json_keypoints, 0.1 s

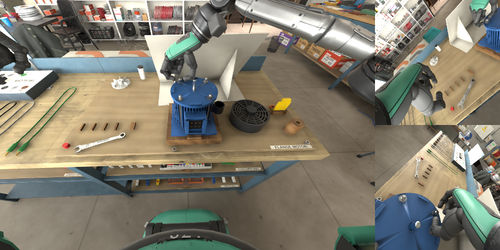R 516 9 180, 0 0 -100, 10 99 0, 13, tips 18 27 106, 17 67 108, 6 43 74, -10 40 66, -22 39 59. L 376 326 275, 0 0 -100, -98 18 0, 11, tips 18 -28 107, 17 -66 107, 6 -43 74, -10 -40 66, -21 -39 60. Base. Head -2 43. Camera 144 -3 411, 63 -2 -78, -3 -100 0
{"right": {"points": [515.9, 9.6, 299.9, 514.4, -7.0, 179.9, 517.8, 25.7, 179.8], "thumb": [17.6, 27.1, 106.4], "index": [17.4, 66.9, 107.9], "middle": [5.8, 43.1, 74.2], "ring": [-9.7, 40.0, 66.0], "little": [-21.6, 39.2, 59.2]}, "left": {"points": [376.2, 326.4, 395.0, 360.4, 329.3, 275.0, 391.2, 323.7, 274.9], "thumb": [17.7, -28.3, 107.0], "index": [17.4, -65.7, 107.4], "middle": [6.1, -43.4, 74.3], "ring": [-9.9, -40.4, 65.9], "little": [-21.1, -38.8, 59.8]}, "base": [0.0, 0.0, 0.000], "head": [-0.034, 0.749]}

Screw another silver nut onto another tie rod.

{"right": {"points": [514.1, 10.6, 299.5, 519.4, -2.6, 179.5, 509.3, 23.6, 179.5], "thumb": [17.6, 31.1, 104.4], "index": [18.4, 61.9, 105.9], "middle": [5.8, 43.1, 73.2], "ring": [-9.7, 40.0, 65.5], "little": [-21.5, 39.3, 59.3]}, "left": {"points": [375.9, 327.1, 394.9, 360.2, 329.9, 275.0, 390.9, 324.3, 274.9], "thumb": [17.6, -28.0, 106.9], "index": [17.3, -65.4, 107.3], "middle": [6.0, -43.5, 74.6], "ring": [-9.9, -40.1, 65.2], "little": [-20.9, -38.7, 59.8]}, "base": [0.1, 0.0, 0.000]}
